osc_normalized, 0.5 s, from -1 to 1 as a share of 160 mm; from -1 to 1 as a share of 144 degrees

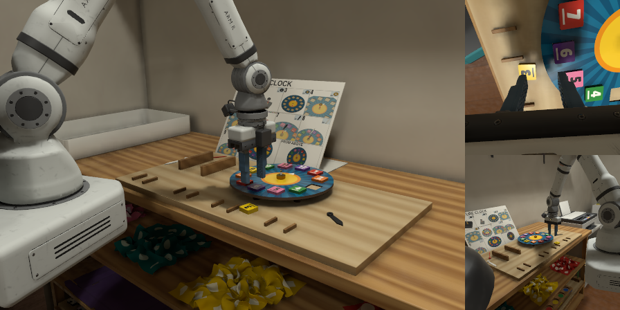R 410 -274 894, 1 0 -100, 92 -38 1, 42. Base. Camera -443 -612 1201, 88 40 -27, 41 -91 -3

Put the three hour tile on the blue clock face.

[-0.182, -0.038, -0.178, 0.000, 0.000, -0.019, 0.24, 0.000, 0.000, 0.000]
